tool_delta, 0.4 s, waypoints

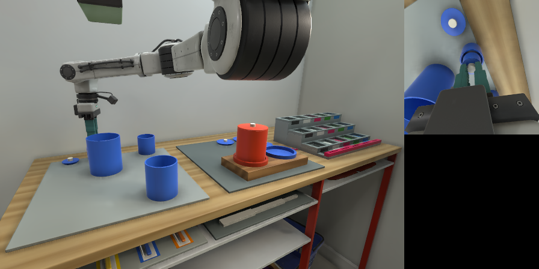R -405 214 754, 0 100 0, -21 0 98, 15. Base. Camera 316, 0 26 96, 100 -2 0

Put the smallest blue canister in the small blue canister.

R500501510500500500485 B500500500
